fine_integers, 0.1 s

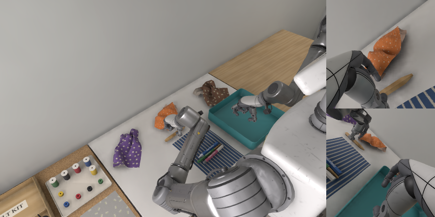R 397 -272 924, 0 0 -100, 97 24 0, 28, tips 15 20 122, 17 81 123, 7 47 80, -11 44 71. L 612 -20 825, 0 0 -100, -100 -5 0, 17, tips 16 -28 123, 17 -73 123, 7 -47 80, -11 -43 71. Base. Camera -16 487 1783, 58 -41 -70, -62 -79 -5
39686,-27250,92373,19342,24714,-53,2829,1464,1985,12223,1658,8147,12319,664,4722,8038,-1081,4352,7119,61198,-1978,82482,-22815,21597,11,1651,1586,-2755,12253,1747,-7341,12333,704,-4712,8015,-1093,-4329,7131,0,0,0

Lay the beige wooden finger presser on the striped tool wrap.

39685,-27250,92375,19341,24714,-55,2850,1435,1928,12296,1665,8135,12314,665,4723,8048,-1082,4338,7053,61187,-1865,81638,-22815,21599,10,1650,1552,-2753,12249,1697,-7335,12415,703,-4715,8028,-1095,-4330,7082,9,-6,-1
